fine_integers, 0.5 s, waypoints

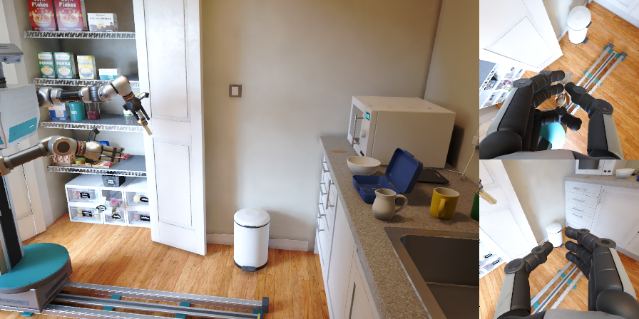R 684 -311 1028, 76 56 -31, 59 -81 -1, 19, tips 0 -19 145, 23 18 146, 0 17 146, -23 18 147. L 723 76 1089, 35 36 -86, 41 -89 -20, 1, tips 0 19 145, 23 -1 142, 0 0 141, -23 22 98. Base. Camera 1128 -1767 1493, 6 94 -32, 100 -6 1
68363,-31120,102758,-21696,-7028,-15671,1871,0,-1904,14468,2303,1788,14629,0,1737,14644,-2303,1750,14659,72343,7604,108918,-27242,-5243,-6175,140,0,1905,14530,2303,-82,14151,0,-5,14095,-2303,2156,9777,0,0,0

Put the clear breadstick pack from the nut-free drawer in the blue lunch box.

68387,-31103,102743,-21700,-7028,-15667,1946,0,-1948,14481,2303,1823,14607,0,1712,14614,-2303,1729,14603,72366,7623,108903,-27246,-5243,-6173,42,0,1853,14438,2303,-74,14154,0,104,13996,-2303,2149,9813,1689,-319,-302
